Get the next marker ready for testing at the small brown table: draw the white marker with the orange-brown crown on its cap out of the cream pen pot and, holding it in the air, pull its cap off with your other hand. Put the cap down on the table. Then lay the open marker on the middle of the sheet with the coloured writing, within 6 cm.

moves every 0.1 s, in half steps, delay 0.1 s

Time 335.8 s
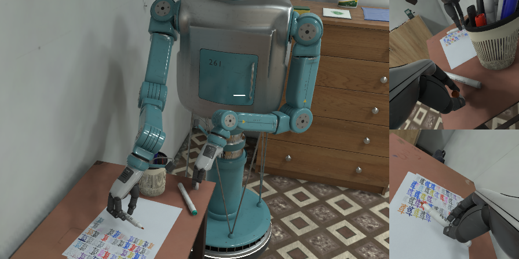C528 R460689474500600501430501429010t515533624i521557625m504558625e470640565 L508696525477597507526500597007t515470624i516441626m507455563e594658573

R504514499 L500500500t500504500i499495500m500500501
R504514499e494498500 L500498500t500509500i499489499m500500502
R504514499e490498499 L500496500t500506500m500501507
R502514501e492496500 L500492500t500503500i500494500m500501505
R502514501498500499500 L500480500m500502505
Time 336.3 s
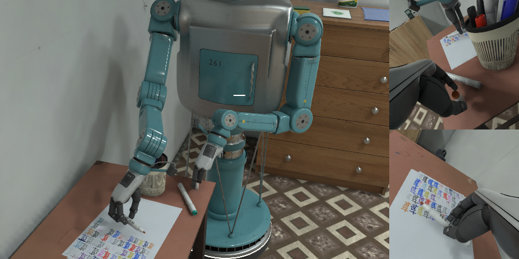C528 R461692474500600501430501429010t515533624i521557625m504558625e470640564 L508695525477597507526500597019t515477625i515430625m507456567e594658573

R502514499 L500464500m500501504
R500520500 L500440500
R501520498 L500420500m500500502
R500520500 L498406499m500499502e482494464
R500516500 L498406499e482488448
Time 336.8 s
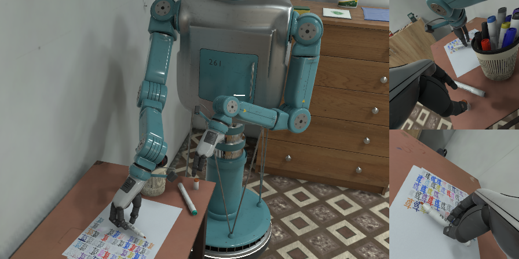C528 R461697474500600500430500429010t515533624i521557625m504558625e470639564 L509681525476597507526500597019t515477625i515429626m507458572e592658572

R500514500 L500426500e482490458
R500508500 L500450500m500499501e483494479
L499476502e490498491
R500502500
hold
